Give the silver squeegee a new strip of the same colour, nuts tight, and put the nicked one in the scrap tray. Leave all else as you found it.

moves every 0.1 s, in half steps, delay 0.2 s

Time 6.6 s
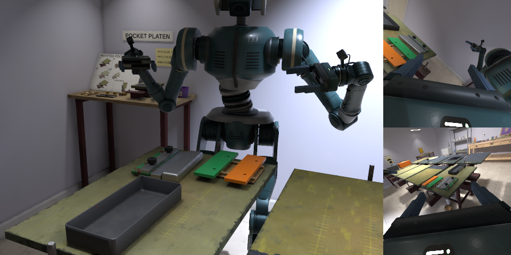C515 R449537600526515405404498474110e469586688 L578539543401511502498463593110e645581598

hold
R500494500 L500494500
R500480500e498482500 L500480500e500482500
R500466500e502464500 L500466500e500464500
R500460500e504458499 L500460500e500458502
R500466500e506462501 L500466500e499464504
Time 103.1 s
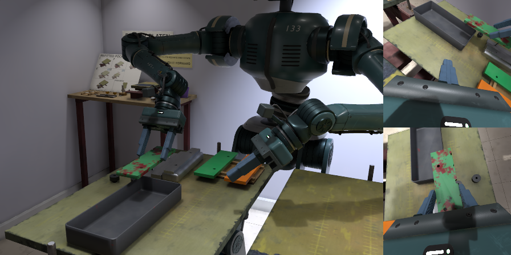C515 R471579465475577441408500539056e453516562 L524576429421561494492500600000e636545464

R494498398e549502421 L581496426498482504500
R494498398500502500500e557506421 L574496433498484504500
R494498398e566510424 L561498442498488504500
R495502411497502500500e567514431 L539500463500492503500
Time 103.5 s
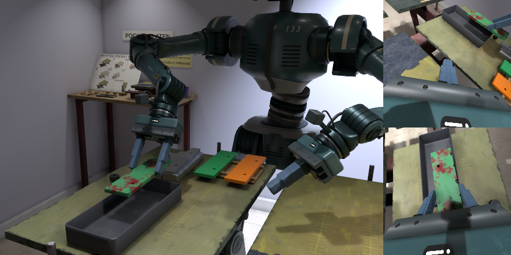C515 R470578443474577442409500541056e464517544 L542576413420558483479500598000e647543466

R495504428 L515498486
R495506457
R496504484 L499500501
hold
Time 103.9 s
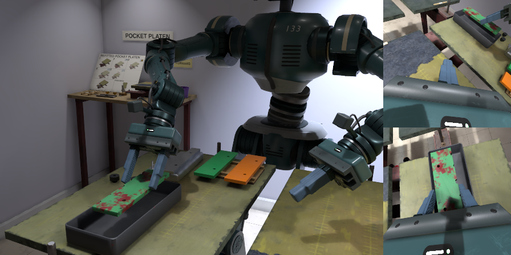C515 R469579427474577441409501541056e477520532 L547575408420557480476500597000e649543467

hold
R487524498501504501500
R479550495501506501500
R486558497
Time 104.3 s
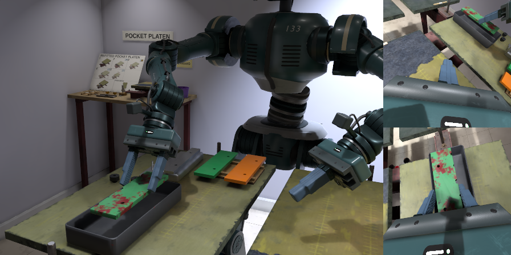C515 R468581426473577442410500543056e478522531 L547575408420557480476500597000e649543467

R494552500
R500540500
R501528501
R501514501
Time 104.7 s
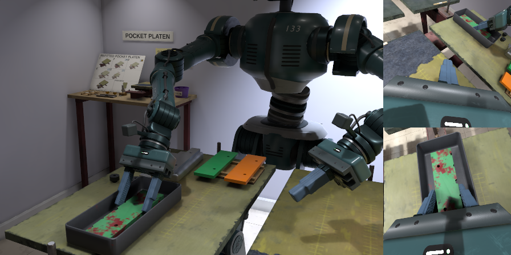C515 R466593426472577442410500544056e483529529 L547575408420557480476500597000e649543467

hold
R501510501
hold
R501510501503500500512
hold
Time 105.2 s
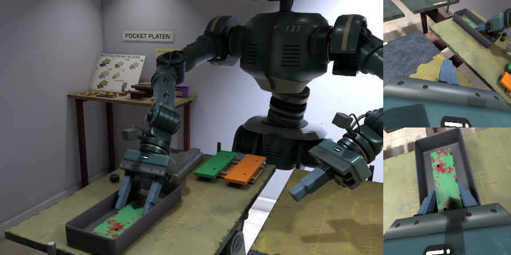C515 R466593426472576442410501544056e483529529 L547575408420557480476500597000e649543467

hold
R497508503501502501500
R497504503
R496478501
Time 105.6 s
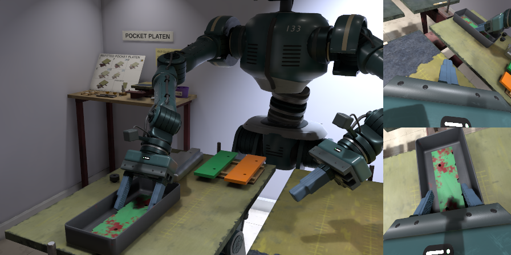C515 R467593426472576442410500544068e483529529 L547575408420557480476500597000e649543467

R497446506
R512428519501500499500
R525434537e447446531
R541460560504500499500
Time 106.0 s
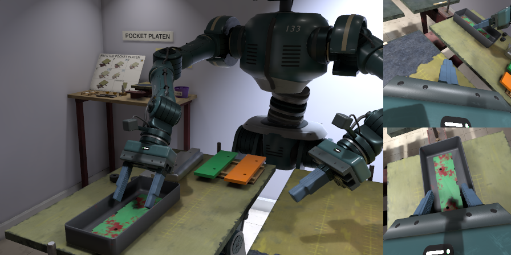C515 R467584428472577443410500544068e477524532 L547575408420557480476500597000e649543467

R555488581
R561500588504498499500
R560502589504498499500
R560502589506500497500
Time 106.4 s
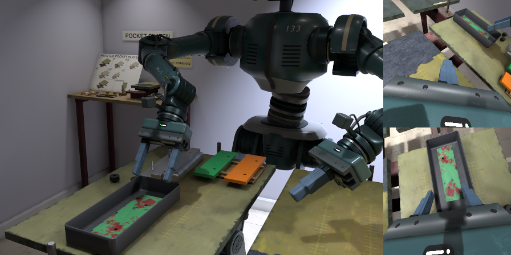C515 R478578443472578444410500544068e466516541 L547575408420557480476500597000e649543467

R563502589506500497500
R563502589e482490522
R561502588504500499500
R561500588506500497500
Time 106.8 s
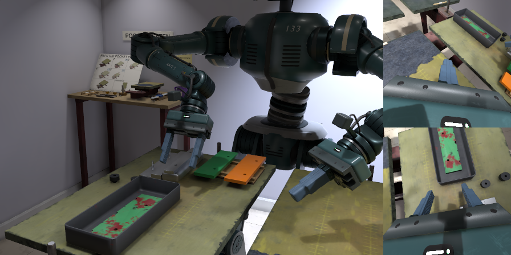C515 R492578463474580446410500543068e461515548 L547575408420557480476500597000e649543467

R561502588506500497500
R561502588506498497500
R563502589
R563502589504500499500
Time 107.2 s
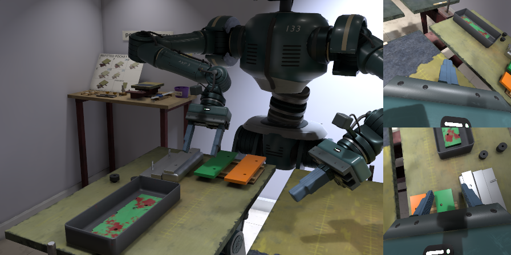C515 R506578482475582448410500543068e459515550 L547575408420557480476500597000e649543467

R560502584506500497500
R546512566
R533522546
R516516523
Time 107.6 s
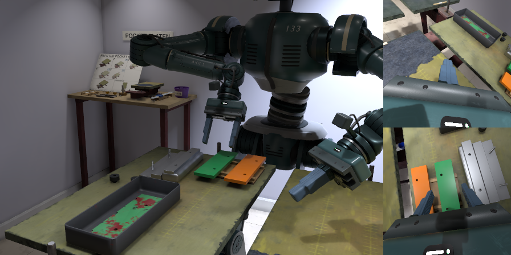C515 R518579499477583450409500542068e461518547 L547575408420557480476500597000e649543467

R506506506501500499500
hold
hold
R493514490
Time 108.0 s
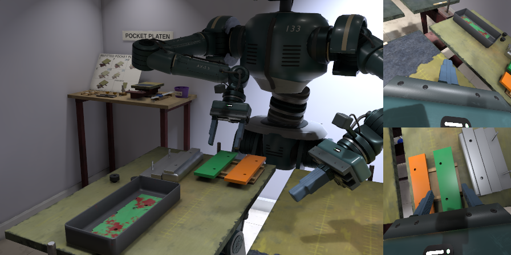C515 R521581502477584451409500542068e462520546 L547575408420557480476500597000e649543467

R488528481500502500500
R489532483
R493528487500502500500
R497524494
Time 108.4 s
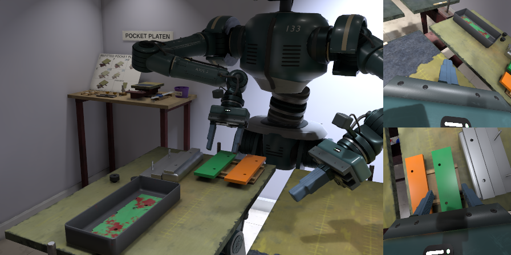C515 R519586499476584451410500543068e462522547 L547575408420557480476500597000e649543467

R499518499
R500510500
hold
hold
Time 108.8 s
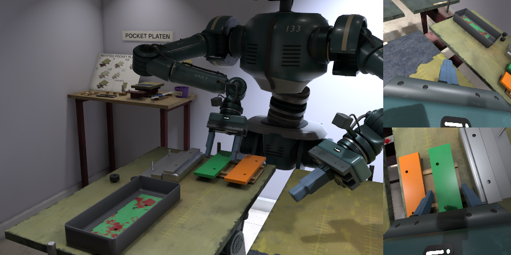C515 R518590499476584451410500544068e463525547 L547575408420557480476500597000e649543467

R500500500
R500500500500500500460
R500500500500500500460
R500500500500500500460
R500500500500500500490
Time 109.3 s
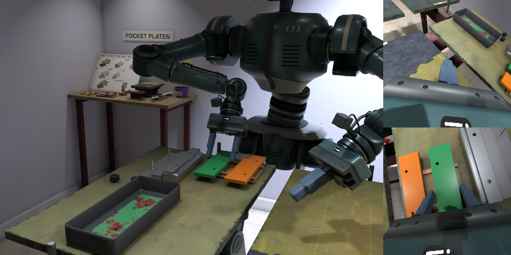C515 R518590499476584451410500544057e463525547 L547575408420557480476500597000e649543467

R500496500500500500490
R500478500500500500490
R496458501
R476454504500498500500
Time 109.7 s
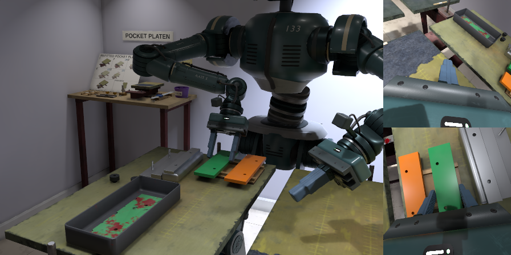C515 R518588499476584451410500544056e462524547 L547575408420557480476500597000e649543467

R453458506500494500500
R435476510500494500500
R428494511500492500500
R442508508
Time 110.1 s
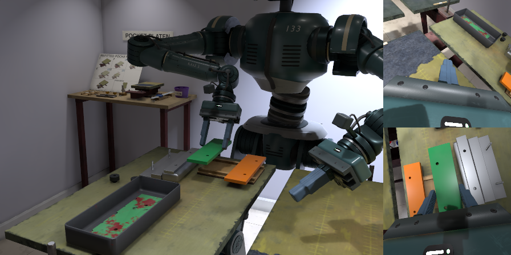C515 R509580500478584451409500541056e455516557 L547575408420557480476500597000e649543467

R460514505499496501500
R480512502
hold
hold
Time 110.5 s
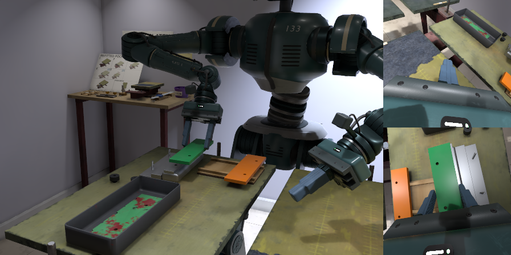C515 R500582502480584450407500537056e450515568 L547575408420557480476500597000e649543467

hold
hold
R470500506e491486528
R440502513e481484562
R419504519
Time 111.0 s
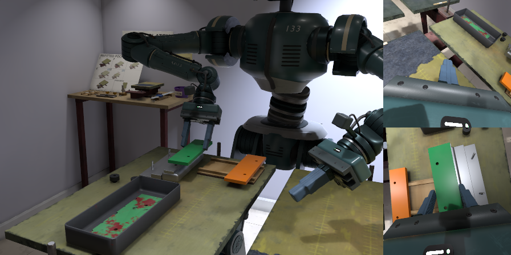C515 R497583502479584450407500537056e449514570 L547576408420557480476500597000e649543467

R413504522
R423504518
R440504513
R466510508
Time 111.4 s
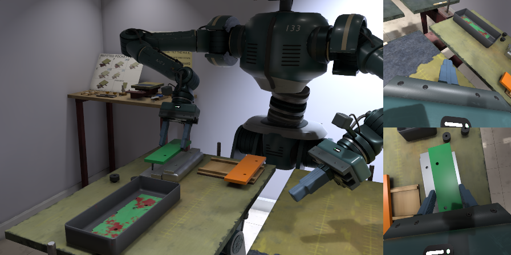C515 R479584506480584449407500537056e446512588 L547575408420557480476500597000e649542467

R487516504
R497518500
R500516500
R500510500
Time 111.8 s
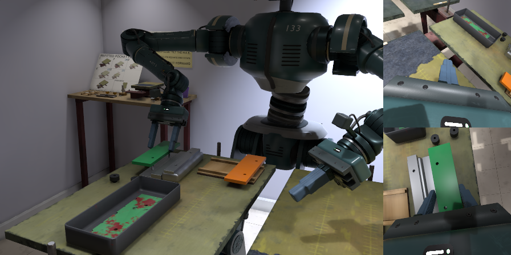C515 R475587507479584450407500537056e446513592 L547575408420557480476500597000e649542467

hold
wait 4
R501498499
hold
R500498500
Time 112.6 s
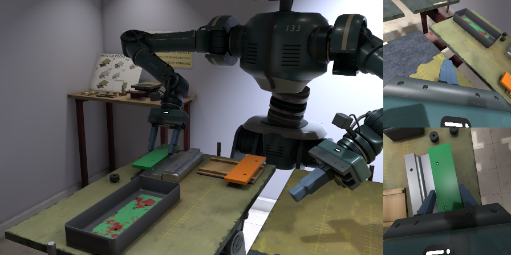C515 R475588507479584450407500537056e446514591 L547575408420557480476500597000e649542467

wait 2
R500508500
R500514500
R500518500
R501516501
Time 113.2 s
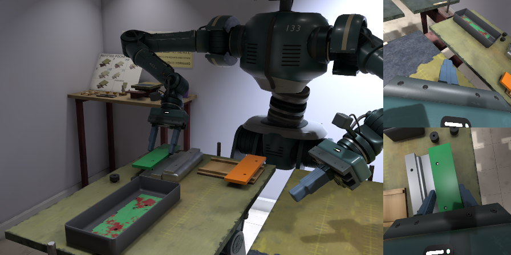C515 R475589507479584450407500537056e446514591 L547575408420557480476500597000e649542467

R500510500
hold
hold
R500506500503500500510
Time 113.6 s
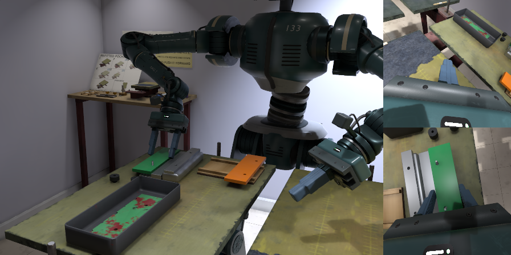C515 R475591507479584449407500537056e446515591 L547575408420557480476500597000e649542467

hold
hold
hold
R501502501
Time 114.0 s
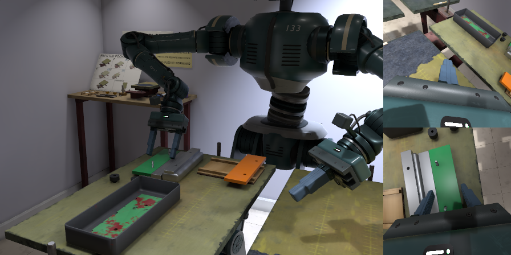C515 R475591507480584450407500537066e446515590 L547575408420557480476500597000e649542467

R501484501
R503462500
R523454495
R547460488
R564476483500500500500e504488438
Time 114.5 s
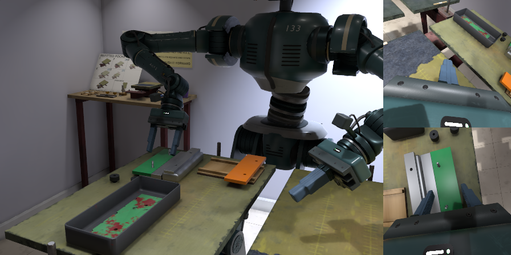C515 R476586507480584450407500537066e446513590 L547575408420557480476500597000e649542467

R571488482e509498428
R563498485e513508432
R547502488e511506448
R526502492
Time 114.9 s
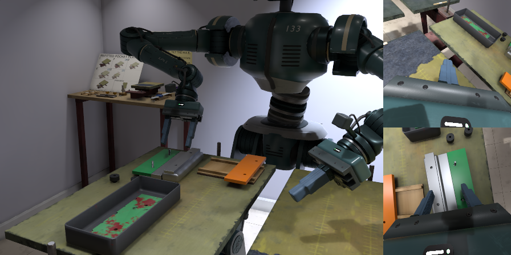C515 R490581503480584450407500537066e448512576 L547576408420557480476500597000e649543467

hold
hold
hold
hold
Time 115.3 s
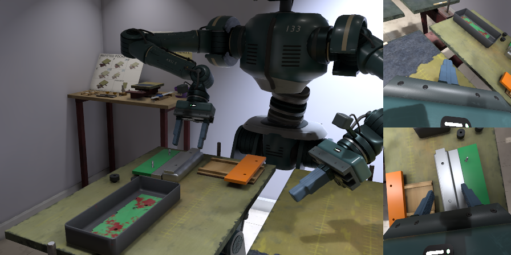C515 R495581502480584450407500537066e449513572 L547575408420557480476500597000e649543467

hold
R500502500
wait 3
R497518491499500499472
R495536483
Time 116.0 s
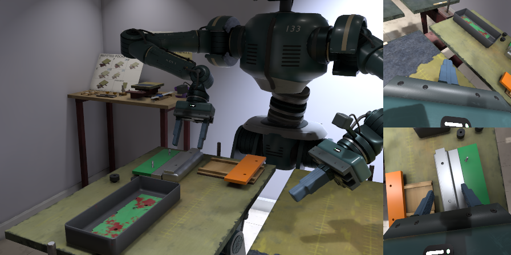C515 R495582502480584450407500537066e449513572 L547575408420557480476500597000e649543467

R496536487
R499526496
R500514500
hold
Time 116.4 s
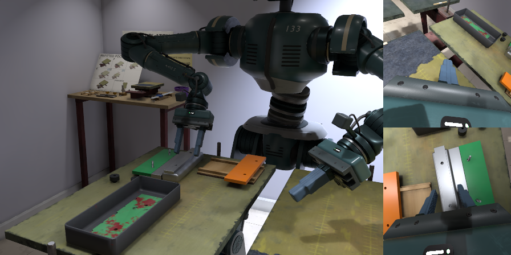C515 R494588500480584449407501537041e449517570 L547575408420557480476500597000e649543467

hold
R500504500500500500462
hold
hold
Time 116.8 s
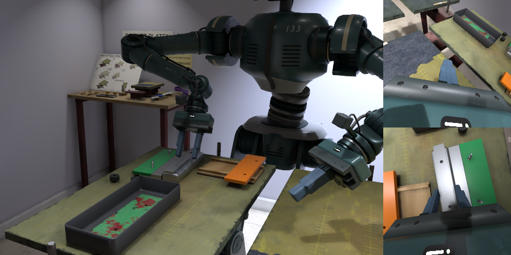C515 R494589500479584449407500537033e449517570 L547575408420557480476500597000e649543467

hold
R500500500
R500480503
R498460507
